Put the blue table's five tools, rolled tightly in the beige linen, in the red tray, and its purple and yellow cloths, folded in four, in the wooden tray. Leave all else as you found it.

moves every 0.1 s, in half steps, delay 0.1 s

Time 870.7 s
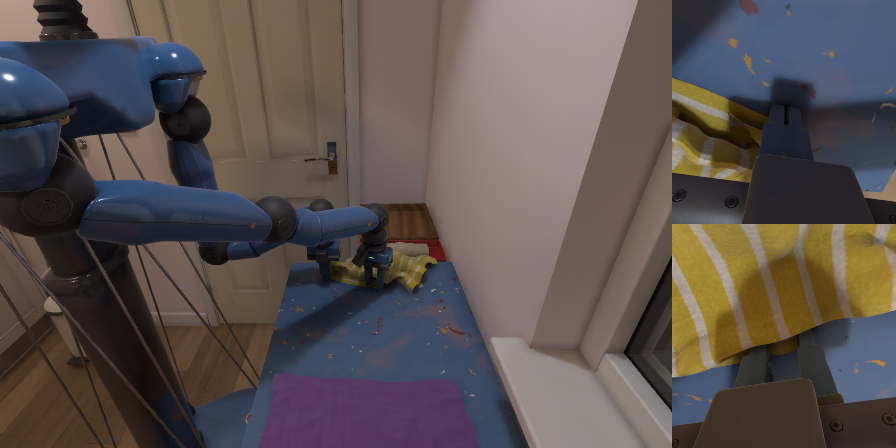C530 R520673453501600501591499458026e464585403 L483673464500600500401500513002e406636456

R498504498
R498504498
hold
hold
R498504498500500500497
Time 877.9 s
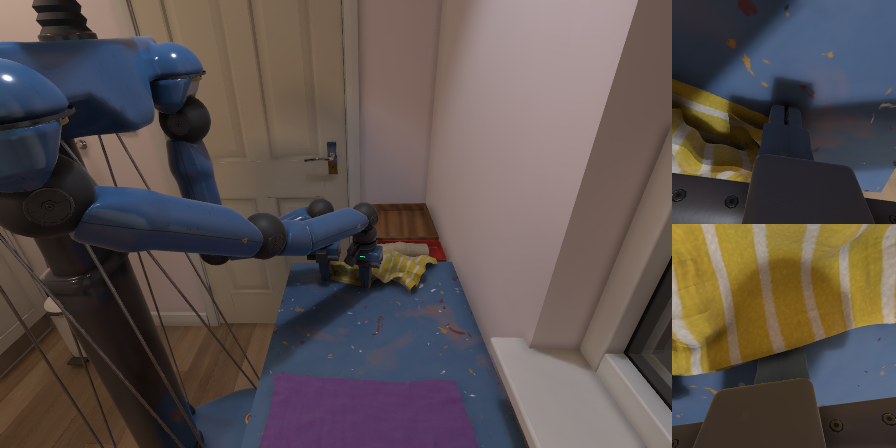C530 R513673456501600500594499466002e457595402 L483673464500600500401500513002e406636456

R496488498e500482500 L500482500e500482500
R498470500e500466500 L500468500e500466500
R498460500e500458500 L500462500e500460500
R498466500e500464500 L498466500e500464500
R498480500e500480500 L498480500e498480500
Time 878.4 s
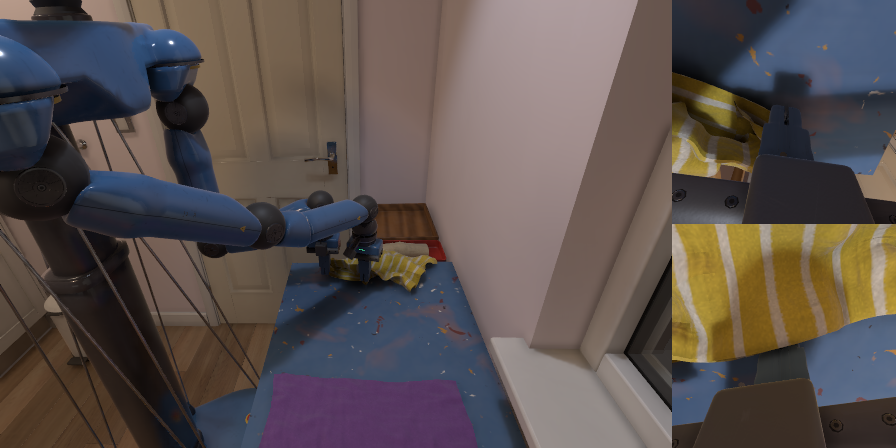C530 R513666456501600500594499466002e457587402 L483665464500600500401500513002e406628456

L500494500
R502500500
hold
hold
R500498498 L500498498
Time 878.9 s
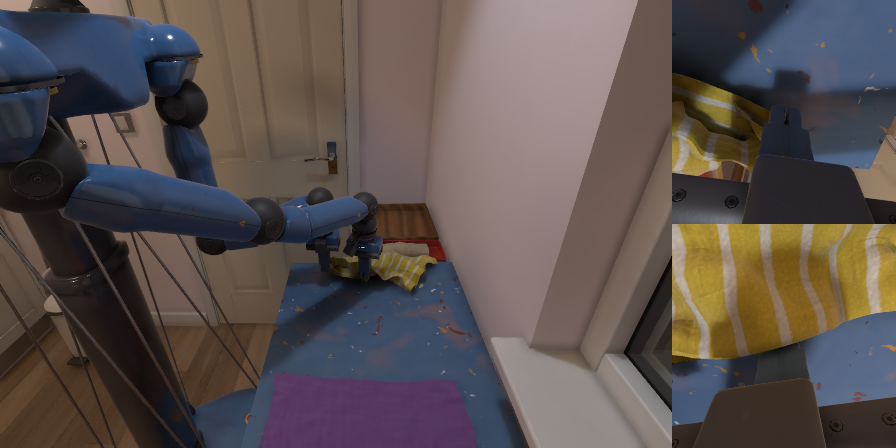C530 R513665456500600500594499466002e457586402 L483664464500600500401500513002e406628456

R499494488502498500500 L501498488500500494500
R501492474502496502500 L501496476497500488500
R501492466502496502500 L501494470497502486500
R500492464502496502500 L503494470497502486500
R498494462502496502500 L503496470497500486500
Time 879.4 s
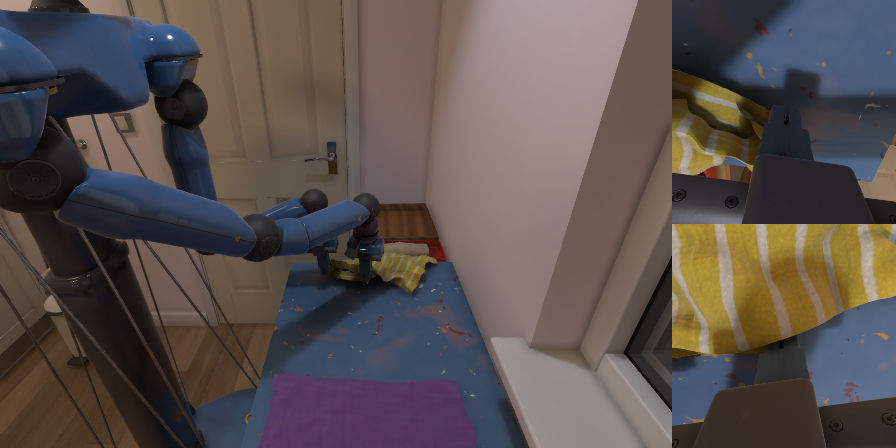C530 R513663448499600502595501470002e454595395 L483663458511599498402511514002e401627456

R498494462502498502500 L503496470497502488500
R498496458504498502500 L503496468496502490500
R498496454504498504500 L503496466496502492500
R498496450504498504500 L504496464496502494500
R498496448504498504500 L504496462494504494500
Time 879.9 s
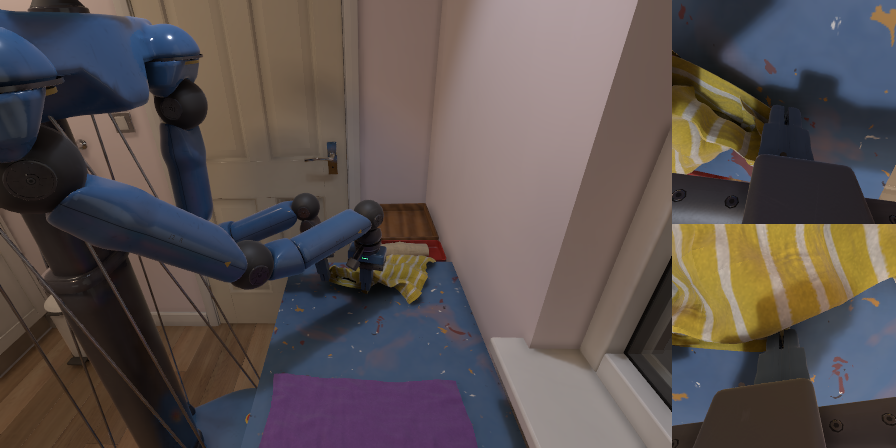C530 R513662437497600505596504472002e451605385 L484662449518598495403519515002e397627457

R498498444504500504500 L504496462494504492500
R498498444504500504500 L504496464496502492500
R496498446504498504500 L506496464496502494500
R496496446504498504500 L506496464494502494500
R496498446504498502500 L504498464496502498500
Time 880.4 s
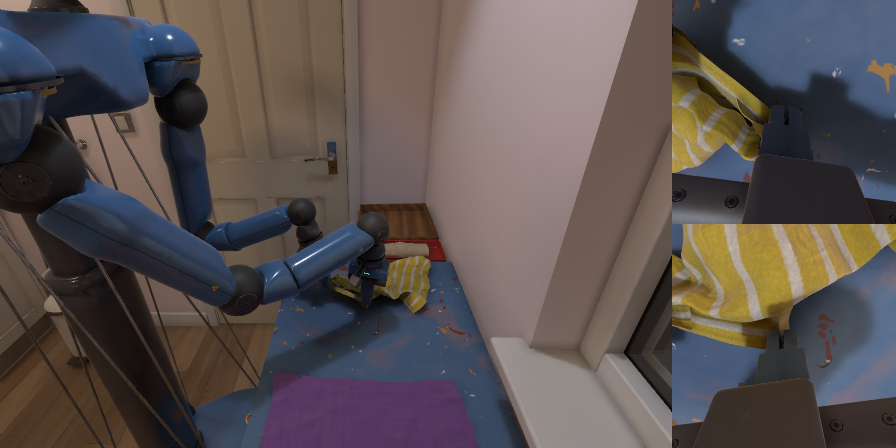C530 R512661421493599510596509473002e447611375 L486661439524596489405526516002e396627458

R496498448504496498500 L502498464496502502500
R494498450504496498500 L505498466
R492498450504496498500 L505498466496500502500
R490498448502496498500 L503496466496502502500
R488498450502498498500 L503496466496502502500
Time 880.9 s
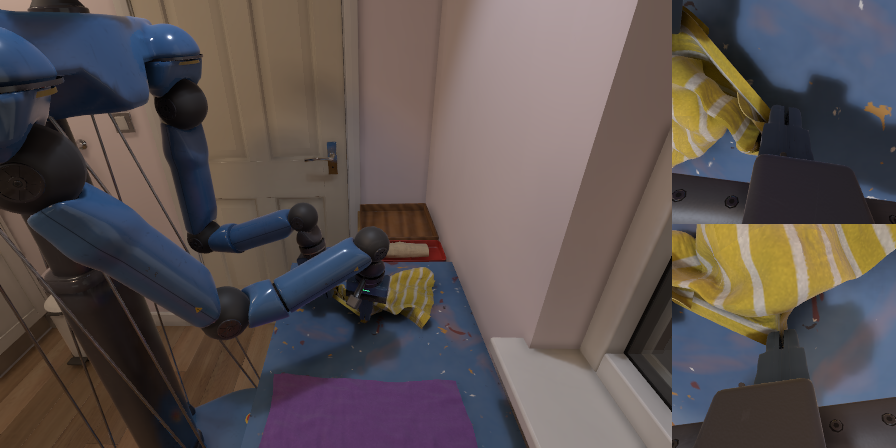C530 R510661407495599514597508477002e441617366 L487661429522596486405525517002e400627458

R486498451504498496500 L503498466496500502500
R486498451504496496500 L505498468496500502500
R484498451502496498500 L505498468496500502500
R484498453502496498500 L503498470498500502500
R491500470 L501498482
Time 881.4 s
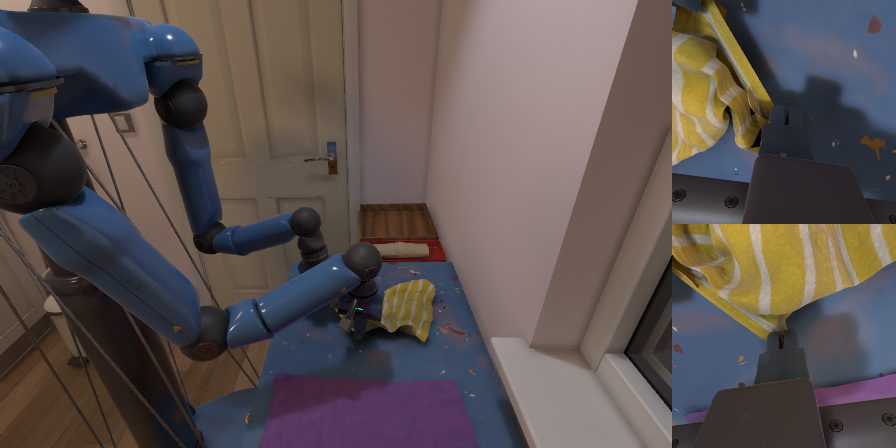C530 R505660393497598518598506480002e433622359 L488660418520596482404523517002e405628457

hold
hold
hold
R504494502500498498500 L506494506500498500500
R506488502500498494500 L514488507498498498500
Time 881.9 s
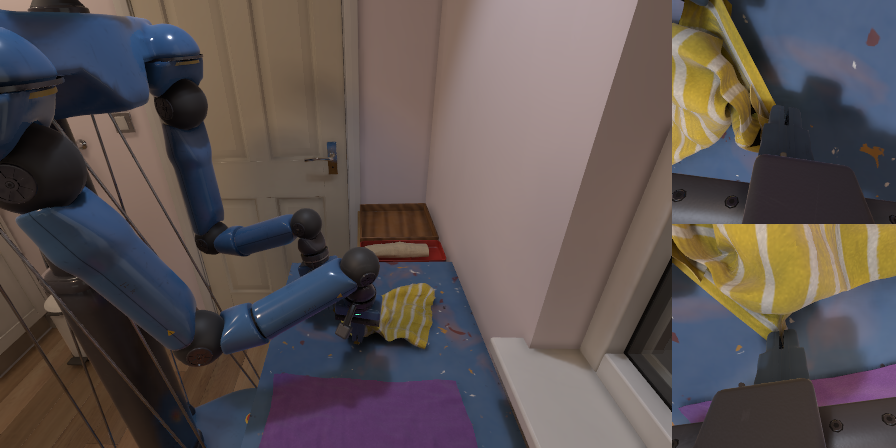C530 R505660393498598518598506481002e433622358 L489660419520596482404523516002e406628457

R506486502500498492500 L516486507498498498500
R506486502500496492500 L516486507500496498500
R506486502500496492500 L518486507500496498500
R506486504500498494500 L516486507
L510492504500498498500
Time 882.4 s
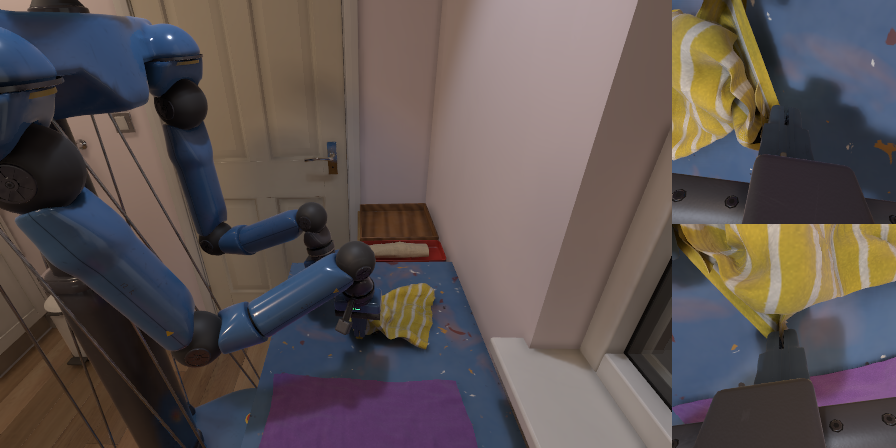C530 R507656393504598518599499483002e432622358 L494656420522596481404525514002e410628456

R502498500500500498500
R500500500
L498498502
R500498500
R500492500e502492500 L500492502e502492500
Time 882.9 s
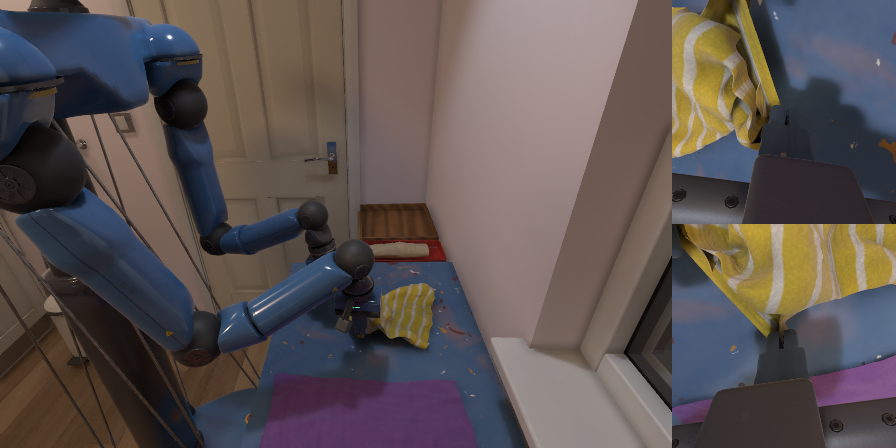C530 R507656393505598518599498483002e432622358 L494656420523595480404526513002e409628456

R500480500e502480500 L500480500e502480500
R500466500e502466500 L500468500e502466500
R500456498e502460500 L498456502e502460500
R500448498e504458502 L498446502e504460498
R500452500e504460502 L500452500e504460498
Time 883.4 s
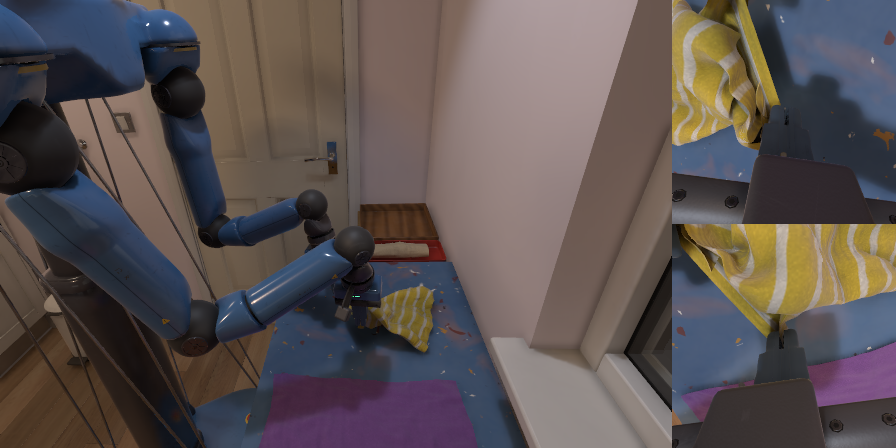C530 R507646393505598518599498483002e432613359 L494645420523595480404526513002e410619455

R500460500e500460500 L500462500e502460500
R500462498e500460500 L500464502e500460500
R500462498e500460500 L498462502e500460500
R500460500e500460500 L498462500e500460500
R498458500e500460500 L498460500e502460500
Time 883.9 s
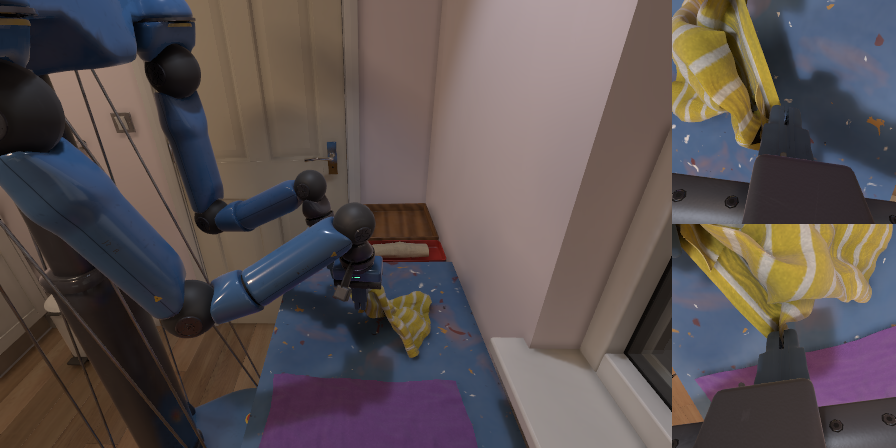C530 R507633394505598518599498483002e432602359 L494633420523595481404526513002e410608455

R498460498e500460500 L500458502e502460500
R500460498e500460500 L500458502e502460500
R500462500e500460500 L500462500e500460500
R500466500e500460500 L498466500e498460500
R500474498e498462498 L498476500e496462502
